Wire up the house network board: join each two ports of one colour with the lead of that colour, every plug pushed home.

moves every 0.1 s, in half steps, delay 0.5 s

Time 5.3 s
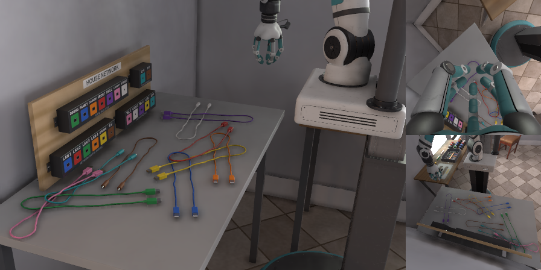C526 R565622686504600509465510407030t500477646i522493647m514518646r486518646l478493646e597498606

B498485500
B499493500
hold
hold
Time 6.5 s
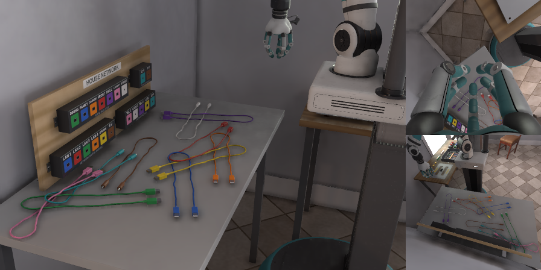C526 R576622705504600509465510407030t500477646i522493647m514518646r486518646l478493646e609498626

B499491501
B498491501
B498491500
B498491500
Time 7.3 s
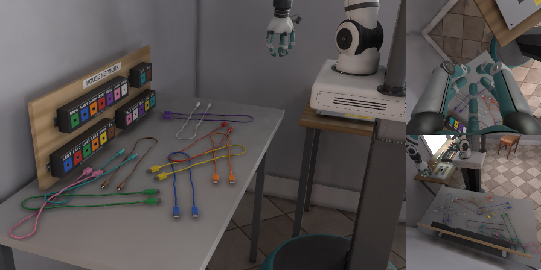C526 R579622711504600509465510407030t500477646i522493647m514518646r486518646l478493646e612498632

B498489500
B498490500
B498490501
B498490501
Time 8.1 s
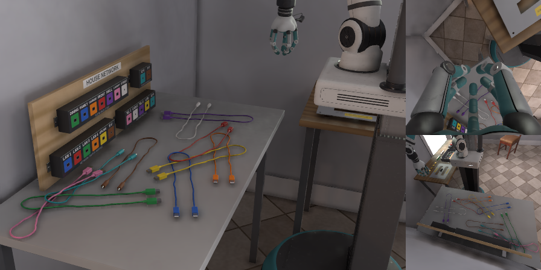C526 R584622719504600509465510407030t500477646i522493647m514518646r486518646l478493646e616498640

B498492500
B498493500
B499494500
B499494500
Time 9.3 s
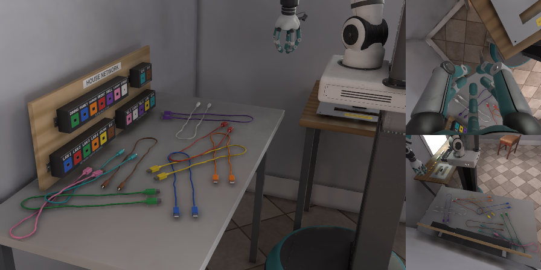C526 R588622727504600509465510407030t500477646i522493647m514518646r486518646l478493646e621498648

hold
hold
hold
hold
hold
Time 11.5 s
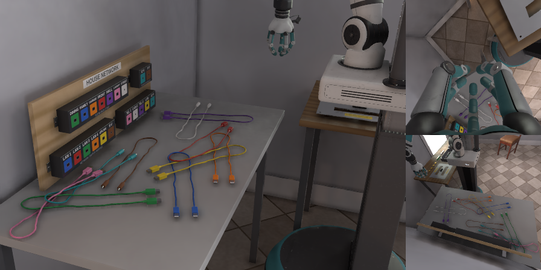C526 R576627724505599510467511406030t500477646i522493647m514518646r486518646l478493646e616500651

R397544475504496500500
R397544475504496500500
R396544473503496501500
R397544475504496503500
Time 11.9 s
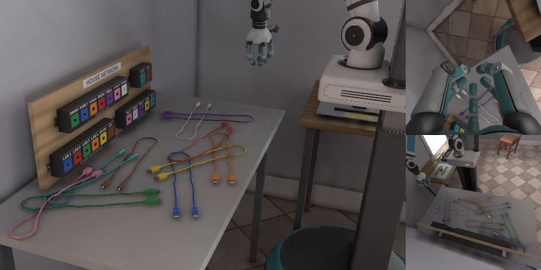C526 R553637719505599513470514406030t500477646i522493647m514518646r486518646l478493646e602506656

R397544475504496503500
R397544475503496501500
R397544475503496501500
R402546477503496501500
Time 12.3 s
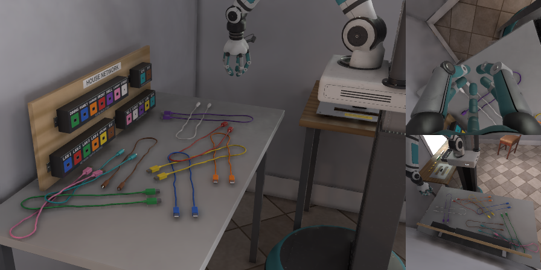C526 R530647713506599516473517405030t500477646i522493647m514518646r486518646l478493646e586516659

R425546480503496501500
R452542488503498501500
R479532496
R496524497
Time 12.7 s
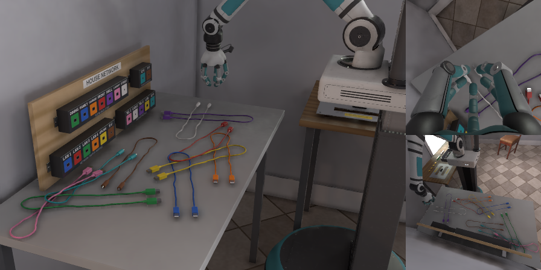C526 R507657708506598518475519405030t500477646i522493647m514518646r486518646l478493646e571529659

R503512501
R503504501
hold
R503498501
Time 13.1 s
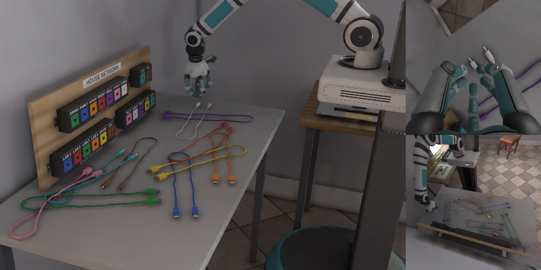C526 R494667705506598520477521405030t500477646i522493647m514518646r486518646l478493646e562541658

hold
hold
hold
hold
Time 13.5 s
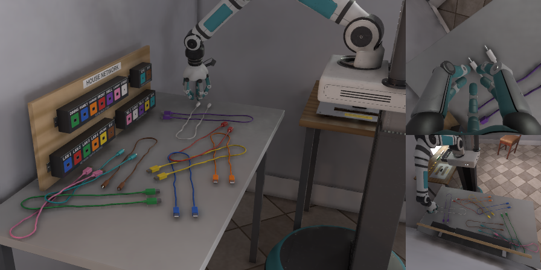C526 R494669705505598520477521405030t500477646i522493647m514518646r486518646l478493646e562542658

hold
R503498501
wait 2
R507514505497500502500
R514530508493502504500
R512538514484502504500
R508534514480500504500
R504526511484500504500
R504520507491500505500
R503512501497500502500
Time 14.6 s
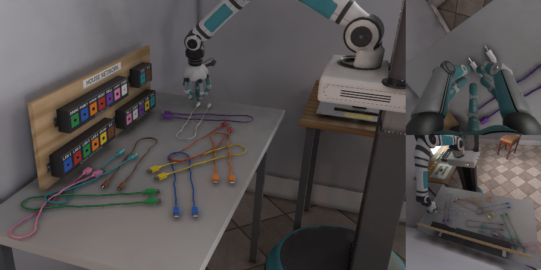C526 R495671705504598519477519405030t500477646i522493647m514518646r486518646l478493646e562543660

hold
Rm500501501r500501501
R503504501
hold
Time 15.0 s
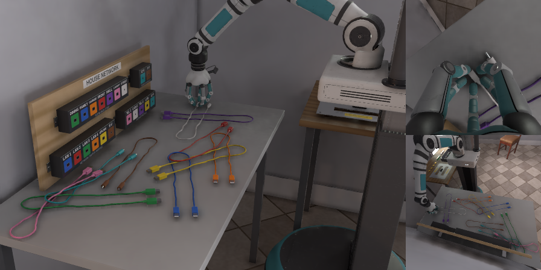C526 R496678708502600507476507403030t500477646i522493647m514518646r486518646l478493646e562548665

hold
R503502498t500503500i497501500m498499501r501499501l503501500
R504500500t500504500i495502500m497497501r502497501l504501500
Rt500505500r503497500l504501500
R504502503t500505500i495502500m497496500r503496500l505501500
R504502503t500499500i495502500m499500500r501500500l505501500
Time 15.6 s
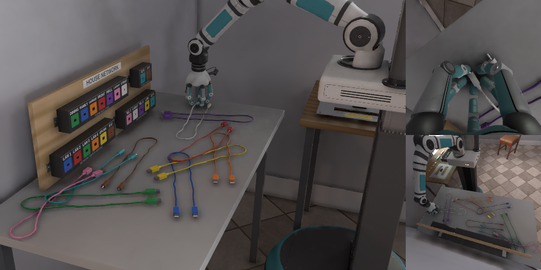C526 R496679708501600506476506403029t500477646i522493647m514518646r487518646l478493646e562549666

Ri495502500l505502500
Ri494502500l505502500
Rt500499500i494502500l505502500
Ri496501500l501500500
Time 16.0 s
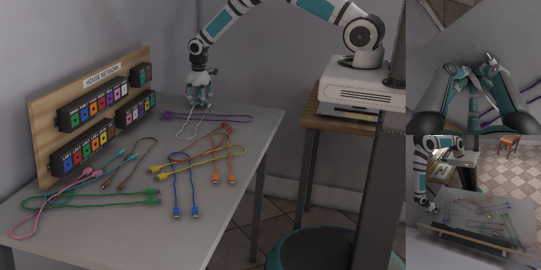C526 R496678708501600506476506403023t500481647i517494647m511516647r488515647l482494647e562549665

Rt500504499i495501497m497496498r503496498l505501497
Rt500506498i492502495m495493496r506493496l508502495
R503500496516500496500t500504498i495501495m496494497r505494497l506501496
R501498493534500490500t500500499i501499498m499499499r501499499l500500498
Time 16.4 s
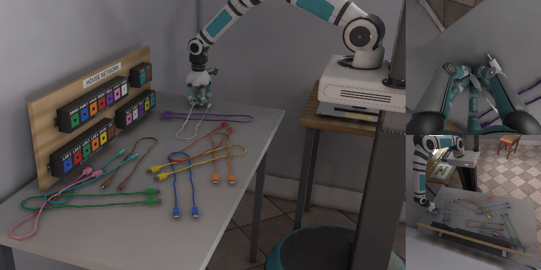C526 R496678708501600506476506403024t500479647i513496648m511516647r488516647l486496647e562549666

R499496487543500490500t500497501i506497500m501502501r499502501l495498500
R500494488544500489500i507497500m502504501r498503501l494498500
R499494489546500488500t500498502i507498501r499504502l494498501
R499496489544500489500t500499501i503499501m502504501r499504501l497499501
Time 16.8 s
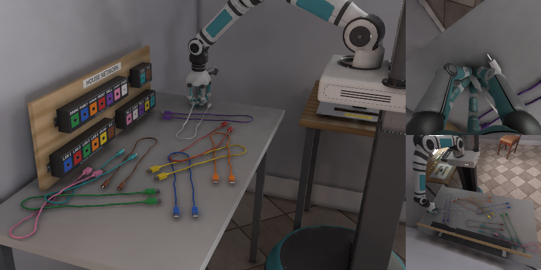C526 R497679708503599510476510404018t500483645i512497647m510513646r490513646l487496647e562548664

R498498492531500494500i501500500
R501498497
Rm501503501r499503501
hold
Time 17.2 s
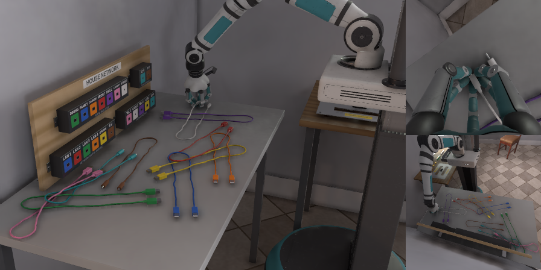C526 R496677707511591541478542412022t500480646i518494646m511515646r489515646l482494646e557548654

Rt500502500m500501501r500501501l502500500
R502500499505500497500t500505499i496501500m498497500r502497500l505502499
R501502497510500497500t500506499r502496500l506502499
R502502495508500498500t500505500i496501500m497496500r503496500l506502500
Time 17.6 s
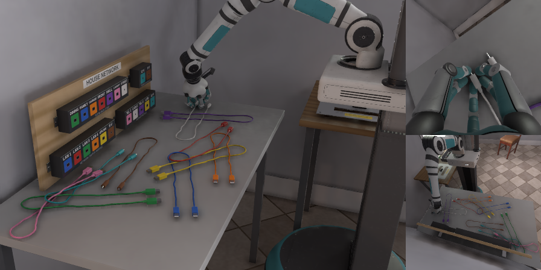C526 R496677706513584553479554419024t500480647i519494646m512516646r488516646l481494647e555550651

R503502496t500499500i496502500m500501500r500501500l505501500
Rt500499500i496502500l505501500
Ri496502500l506502499
R502500499t500503499i497501499m498499500r502499500l504501498
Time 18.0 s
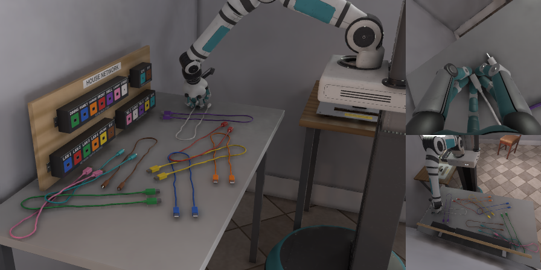C526 R496677705514582556480557421019t500483646i517495646m511514646r489514646l484495647e554551650

Rt500511494i486504491m491490493r509490493l514505490
R503494501t500518490i476507483m485482486r515481486l524508482
R501484502498500501500t500520487i472508478m483478480r517478480l528509477
R502474503495500503500t500518489m484479482r516480482
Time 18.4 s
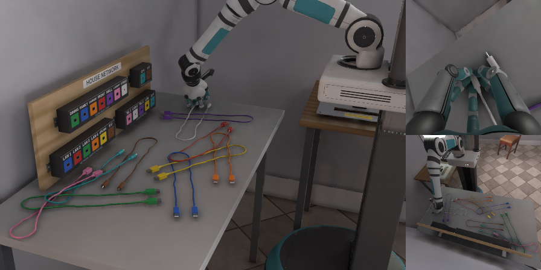C526 R496677705514581557480559421018t500483647i514496647m511513646r489513646l488496648e553552649

R504468503492500502500
R504470503492500502500i474507480m484481483r515481483l527508479
R501476502494500501500
R501486502
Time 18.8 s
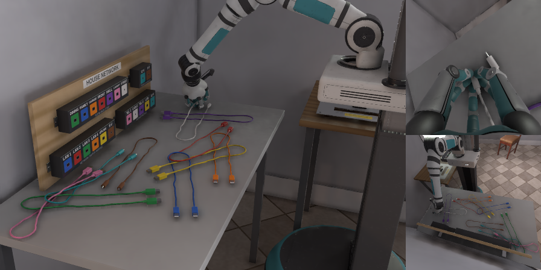C526 R496676705514581556480558421010t500487645i512497646m509510645r491510645l490497646e554551649

R501494502498500501500
hold
hold
R503474501
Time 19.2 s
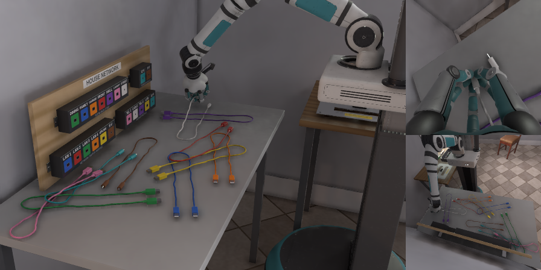C526 R496671705513584552479554418010t500488645i512497646m509510644r491509644l490497646e556545650

R503452501
R502440499
R504446500
R503466501
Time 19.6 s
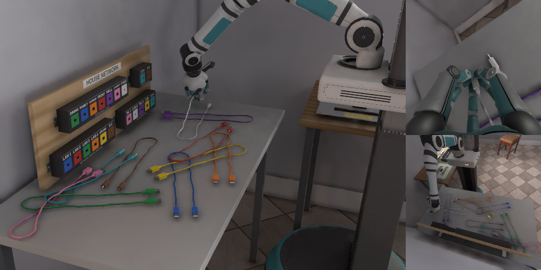C526 R496670705513585552479553418010t500488645i512497646m509510644r491509644l490497646e557545650

hold
hold
hold
hold
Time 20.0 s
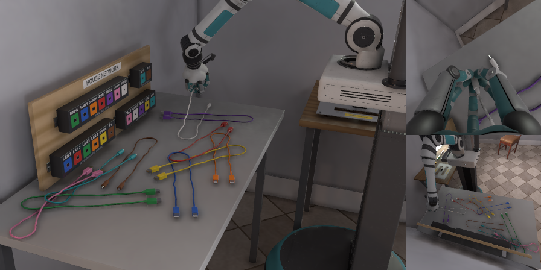C526 R496659705513585552479553418010t500488645i512497646m509510644r491509644l490497646e560538649

R529498491
R554498482
R565496477
R560498480
R537498489
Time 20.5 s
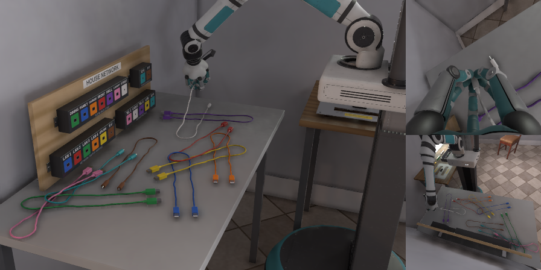C526 R496658705513585552479553418010t500488645i512497646m509510644r491509644l490497646e561537649

hold
hold
R503500501
hold
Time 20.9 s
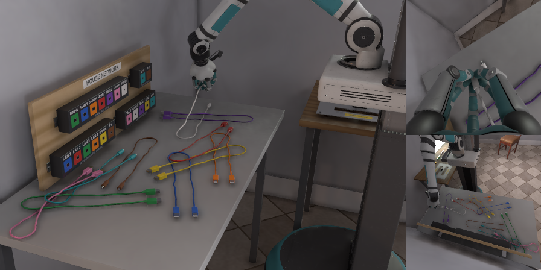C526 R506658701512585552479553418010t500488645i512497646m509510644r491509644l490497646e566529647

Rt500516489i473506480m484480482r516481483
B500503500
B502510500
Rl526507480 B504521500
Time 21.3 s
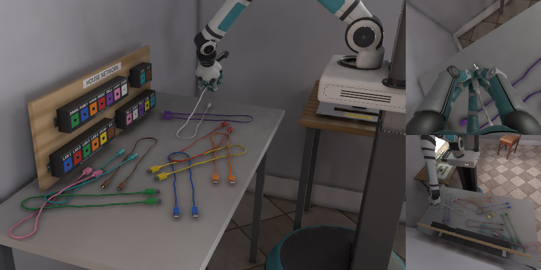C526 R509658700513585552479553418010t500488645i512497646m509510644r491509644l490497646e566529647

B506533501
B507543501
B508551501
B510557501
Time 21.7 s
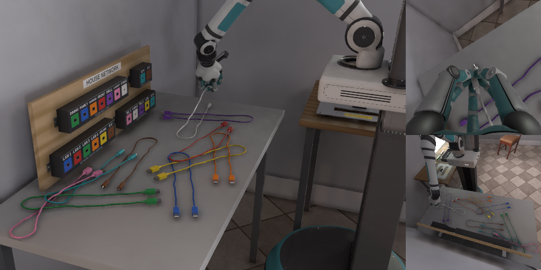C526 R509658699513585551479553418010t500488645i512497646m509510644r492509644l490497646e565529645

B511562502
B511564502
B511564501
B510563501
